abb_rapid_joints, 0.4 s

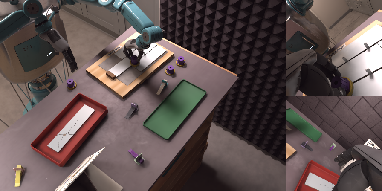R joints 129 18 -80 96 -98 98 -103, 509 -27 249, 0 0 -100, 100 0 0, 96, tips 15 -12 123, 21 106 124, 4 106 125. L joints 117 20 -131 37 144 -115 -153, 551 288 64, 0 0 -100, 96 27 0, 21, tips 15 -28 124, 24 -64 125, 6 -65 125. Torso joints 225. Base. Camera 1367 -391 1130, -46 41 -79, 69 72 -3
T_ROB_R: MoveAbsJ [129.0,17.6,-80.0,95.9,-98.4,97.9,-103.1], vmax, fine, tool0;
T_ROB_R: g_MoveTo 96.0;
T_ROB_R: Set_thumb [15.0,-12.0,123.1];
T_ROB_R: Set_index [21.2,105.6,124.3];
T_ROB_R: Set_middle [4.0,106.3,125.3];
T_ROB_L: MoveAbsJ [117.0,19.9,-131.1,37.1,143.6,-115.4,-152.8], vmax, fine, tool0;
T_ROB_L: g_MoveTo 21.1;
T_ROB_L: Set_thumb [15.0,-28.3,124.1];
T_ROB_L: Set_index [23.7,-64.1,125.0];
T_ROB_L: Set_middle [6.3,-64.6,124.7];
Set_torso [225.0];
Set_base [0.0,0.0,0.0];

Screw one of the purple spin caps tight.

T_ROB_R: MoveAbsJ [129.1,17.5,-80.0,95.8,-98.4,97.9,-103.1], vmax, fine, tool0;
T_ROB_L: MoveAbsJ [116.1,29.8,-120.1,44.7,144.6,-106.8,-126.0], vmax, fine, tool0;
T_ROB_L: g_MoveTo 25.8;
T_ROB_L: Set_thumb [15.5,-25.7,124.1];
T_ROB_L: Set_index [24.0,-67.3,125.0];
T_ROB_L: Set_middle [6.3,-67.4,124.9];
